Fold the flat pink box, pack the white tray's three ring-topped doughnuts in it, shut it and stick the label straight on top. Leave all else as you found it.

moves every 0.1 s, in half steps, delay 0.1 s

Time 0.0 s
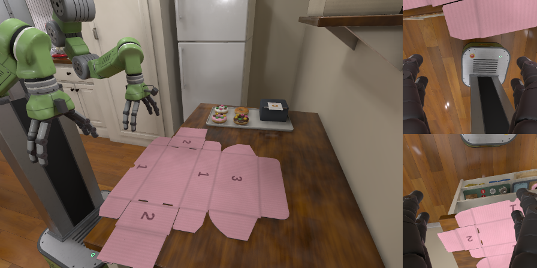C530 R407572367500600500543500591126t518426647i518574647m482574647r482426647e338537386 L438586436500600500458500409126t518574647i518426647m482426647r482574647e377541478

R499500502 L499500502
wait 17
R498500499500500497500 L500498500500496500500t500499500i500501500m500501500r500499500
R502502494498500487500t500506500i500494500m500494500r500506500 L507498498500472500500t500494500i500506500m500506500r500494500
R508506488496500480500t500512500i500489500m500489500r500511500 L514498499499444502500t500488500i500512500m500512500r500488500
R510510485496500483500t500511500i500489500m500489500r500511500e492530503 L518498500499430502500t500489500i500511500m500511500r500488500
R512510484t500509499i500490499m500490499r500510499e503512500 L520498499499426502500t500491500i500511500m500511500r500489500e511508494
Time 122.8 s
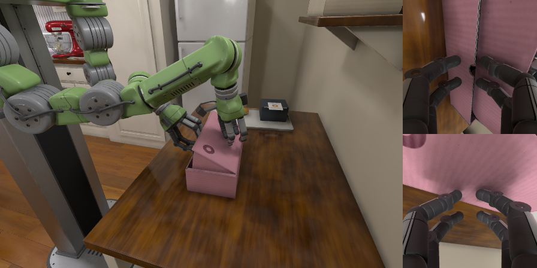C530 R522580387518597517476487596019t518482646i518516646m482517646r482482646e438544373 L493590398567572482570430484022t518519645i518481645m482482645r482515645e404583458

Ri500507502 Lt500501501i500501500m500501500r500502501
Ri500507502 Lt500504501i500497501m500496501r500506502
R495508503501502498500 L494502500t500505502i500496502m500495502r500507503
R488516505500504494500i500508502 L482506503i500495502m500495502r500508503
R482522508497504492500i500508503 L473496522499498504500t500504502m500496501
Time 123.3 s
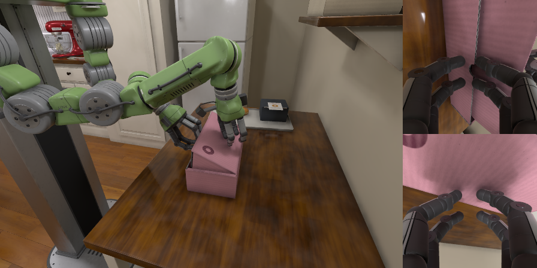C530 R522580387519597517476487596019t518482646i518517646m482517646r482482646e437545373 L493590398567572482570431484015t519516644i518485644m482485645r482512644e404583458

R481528507496504489500i500509503 L472468555495492509500t500501502i500499501m500500501r500501501
R485526505496502486500i500508503 L494450584491486516500t500503501i500496501m500496501r500504501
R490526505496500486500 L535452601489478525500t500503500i500496501m500496501r500504501
R495522503496500489500 L555464589491478526500
Rt501500501i500505502 L538480551494486516500
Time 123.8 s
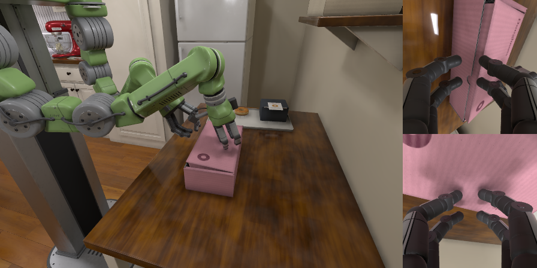C530 R519584388529595514477492597022t518482646i518520647m482517646r482482646e429554375 L491584413561578484578438495025t519520647i518480646m482480646r482520647e404580461

Ri500500501
Rt500501500i500491497m500496499r500504499 L499500502
Rt500505499i500484494m500491497r500510497
R499498502500500500500i500486495r500509497
hold
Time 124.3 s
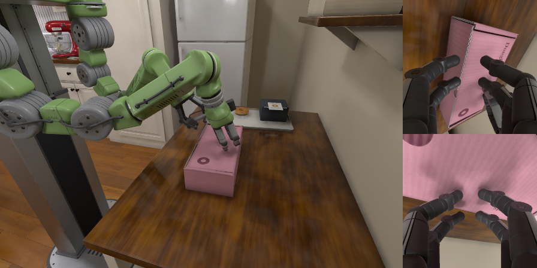C530 R519585388531594513477494597017t518484646i518516646m482514646r482486645e428556375 L496581419556581485582443501027t519522646i518478647m482479647r482521647e408578460

R500498500i500497499
R498500499
hold
Rt500496502i500508503m500507503r500492503
R497504500t500494502i500509503m500509503r500491503 L516488524496492507500
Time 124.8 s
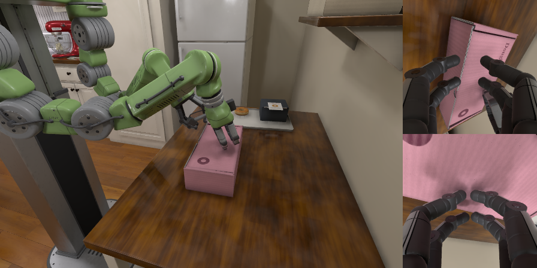C530 R519585388531594513477494597005t518488645i518509643m482509644r482491643e428556375 L496581420556581485582443501027t519522646i518478647m482479647r482521647e408578460

R499514502 L547474564492480519500
R499518502t500495501i500504501r500496501 L570462594491472526500
R500518500502500501500 L578462606491468529500
R500494494499490502500t500494502 L581462609491466529500
R500456484492476501500t500493503 L582462607494466529500
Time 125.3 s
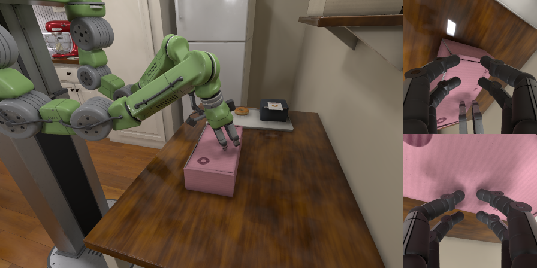C530 R519586388532594513477494597016t518486645i518517646m482517647r482483646e428556375 L508575436544589489589458519028t519522646i518478647m482478647r482521647e423569459

R504440474486460498500t501493502 L582462607495466527500
R505452473479444497500t501500500 L575460606498464527500
R502478473476434498500t500502499 L553468582500472518500
R505486473476432498500 L524482539501486508500
R507492474476432500500t500502500
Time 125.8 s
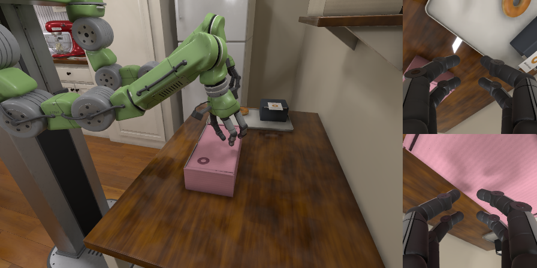C530 R520577383528595511442508581022t519480647i518518646m482517647r482482646e431547373 L527567463524597494586481547028t519522646i518478647m482478647r482521647e447548467

R507492474477432502500t500501500
R507494474477430502500
R508492472479430500500
R507492474480430501500
R507492474480430501500
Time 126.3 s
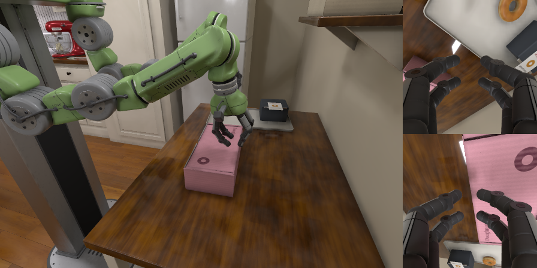C530 R522575376521598507406518530020t519482647i518518646m482517647r482482646e436539371 L528566464524597495586482548028t519522646i518478647m482478647r482521647e448547467

R507494474482430503500
R507494474482430503500
R507494474482430506500e525478492
R507494474484430507500e526486494
R508492475486430507500e528486492
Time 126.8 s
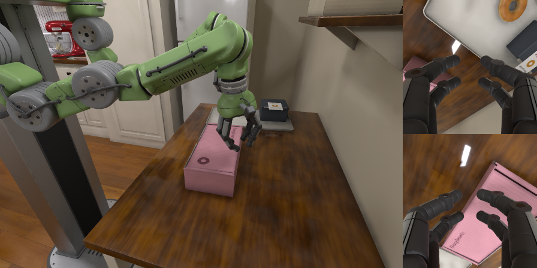C530 R524574370515599502407514466020t519482647i518518646m482517647r482482646e440531370 L528566464524597495586482548028t519522646i518478647m482478647r482521647e448547467

R508492475486428507500 L497498500
R503494481489446504500e520494496 Le492482501
R499496492494474500500
hold
hold
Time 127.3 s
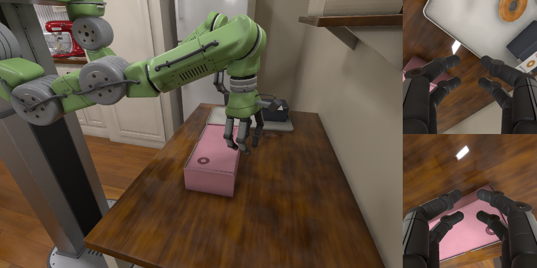C530 R526573365510599498434505425020t519482647i518518646m482517647r482482646e445529368 L528566464524597495586482548028t519522646i518478647m482478647r482521647e446545467

R498498499
hold
hold
R496496499 L495498496
hold
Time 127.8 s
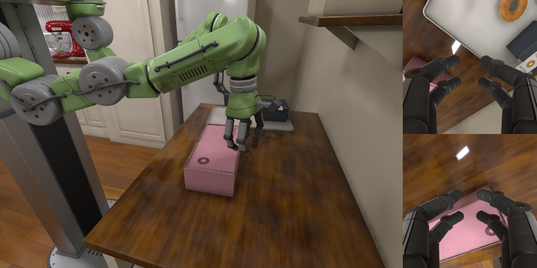C530 R526573364510599498434505425020t519482647i518518646m482517647r482482646e445529368 L528567464524597495586482548028t519522646i518478647m482478647r482521647e446545467

R497498497 L497498497
hold
L498498499
B500501498
B503508489
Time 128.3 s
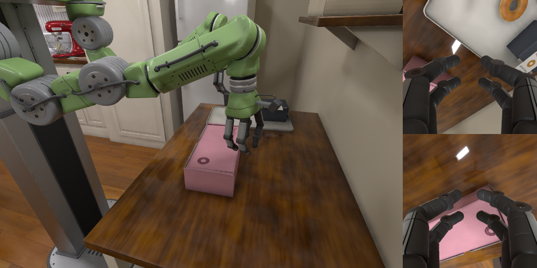C530 R526573364510599498434505425020t519482647i518518646m482517647r482482646e445529368 L528566463524597495586482548028t519522646i518478647m482478647r482521647e446545467

B507520474
B513533456
B517544442
B521551433
B522553430
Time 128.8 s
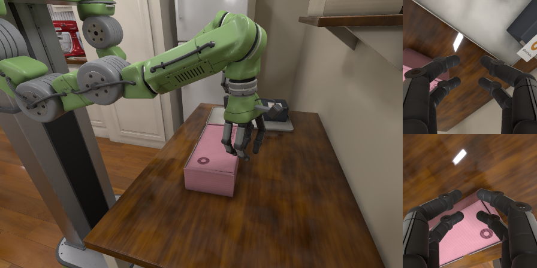C530 R525572356510599497426506433020t519482647i518518646m482517647r482482646e445529370 L538566455523597492591481538028t519522646i518478647m482478647r482521647e458545468

B521550433
B518544441
R491498495 B514534453
B509521470
B503509488
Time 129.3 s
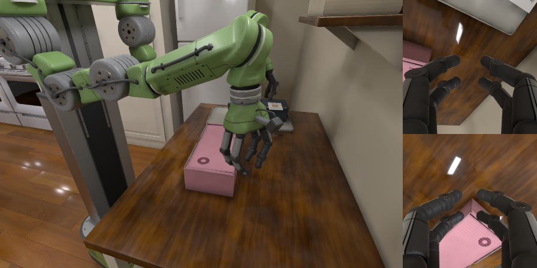C530 R524573344509599495413505451020t519482647i518518646m482517647r482482646e447529375 L558567438520597487597482517028t519522646i518478647m482478647r482521647e481545467

hold
hold
hold
hold
hold
